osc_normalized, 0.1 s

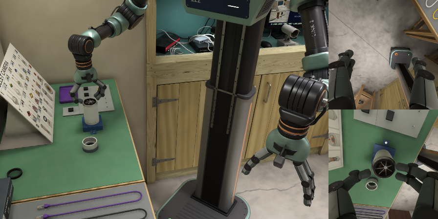R 348 -401 964, -2 1 -100, -92 39 3, 50, tips 0 -34 131, 12 33 132, -12 33 132. L 489 382 1089, 0 0 -100, 0 -100 0, 126, tips 0 75 145, 12 -74 147, -12 -74 147. Base. Camera 1096 472 1627, -70 -48 -53, -58 82 3

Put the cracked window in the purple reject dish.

[0.000, 0.000, -0.002, 0.003, -0.002, -0.003, 0.21, 0.000, 0.000, 0.000, 0.000, 0.000, 0.000, 0.000, 0.000, 0.000, 0.000, 0.000, 0.000, 0.000, 0.000, 0.000, -1.00, 0.000, 0.000, 0.000, 0.000, 0.000, 0.000, 0.000, 0.000, 0.000, 0.000, 0.000, 0.000]
